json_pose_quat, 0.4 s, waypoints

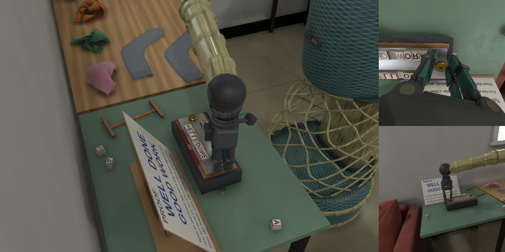R 692 316 88, 0 1 -100, 27 96 1, 30. Camera 973 863 822, -24 -67 -70, -94 35 -2
{"arm": {"position": [0.692, 0.316, 0.088], "rotation": [0.001, 0.139, 0.990, 0.005], "gripper": 0.030}}

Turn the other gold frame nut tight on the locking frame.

{"arm": {"position": [0.692, 0.318, 0.088], "rotation": [0.002, 0.233, 0.972, 0.005], "gripper": 0.019}}
